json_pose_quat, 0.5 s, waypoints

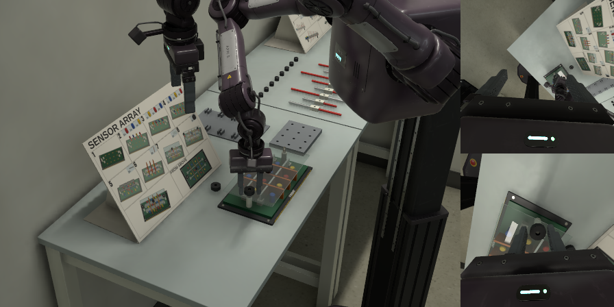R 303 -162 927, 0 0 -100, 97 -23 0, 37. L 512 -12 1336, 0 0 -100, 0 -100 0, 110. Base. Camera 764 1111 1967, -25 -79 -56, -95 30 0
{"right": {"position": [0.303, -0.162, 0.927], "rotation": [0.001, 0.784, 0.621, 0.000], "gripper": 0.037}, "left": {"position": [0.512, -0.012, 1.336], "rotation": [0.001, -1.000, 0.000, 0.001], "gripper": 0.110}, "base": [0.000, 0.000, 0.000]}

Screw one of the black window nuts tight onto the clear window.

{"right": {"position": [0.303, -0.162, 0.926], "rotation": [0.001, 0.820, 0.572, 0.001], "gripper": 0.020}}
